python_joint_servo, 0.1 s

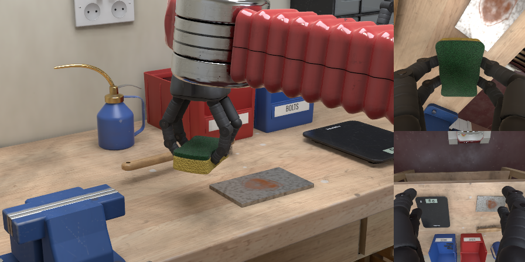R joints 120 32 -93 97 114 -98 -24, 473 -120 282, 0 0 -100, 0 100 0, 126, tips 18 -74 147, 18 74 147, -18 74 147, -18 -74 147. L joints 97 21 -96 57 -84 88 -113, 659 175 98, 0 0 -100, -86 -52 0, 52, tips 18 34 146, 18 -34 147, -18 -34 147, -18 34 147. Torso joints 433. Camera -183 749 459, 79 -53 -31, -56 -83 -1
right.servo_j([2.098, 0.559, -1.627, 1.700, 1.991, -1.710, -0.411])
right.gripper.move(0.126)
right.move_thumb(0.018, -0.074, 0.147)
right.move_index(0.018, 0.074, 0.147)
right.move_middle(-0.018, 0.074, 0.147)
right.move_ring(-0.018, -0.074, 0.147)
left.servo_j([1.701, 0.370, -1.675, 1.000, -1.472, 1.539, -1.972])
left.gripper.move(0.052)
left.move_thumb(0.018, 0.034, 0.146)
left.move_index(0.018, -0.034, 0.147)
left.move_middle(-0.018, -0.034, 0.147)
left.move_ring(-0.018, 0.034, 0.147)
torso.move(0.433)

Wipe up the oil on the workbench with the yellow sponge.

left.gripper.move(0.037)
left.move_thumb(0.018, 0.031, 0.146)
left.move_index(0.018, -0.030, 0.147)
left.move_middle(-0.018, -0.030, 0.146)
left.move_ring(-0.018, 0.030, 0.146)
